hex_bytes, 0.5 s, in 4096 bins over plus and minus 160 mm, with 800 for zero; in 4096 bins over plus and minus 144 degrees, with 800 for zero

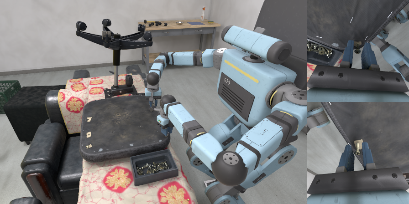R -4 649 1002, 0 100 0, -100 0 -9, 21. L 66 654 754, 0 100 0, 79 0 61, 21. Camera 753, 0 54 84, 100 0 0

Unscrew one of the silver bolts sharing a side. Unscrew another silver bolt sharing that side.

7FC8007FC8037FFB88C697FD8037FE800800B87C68
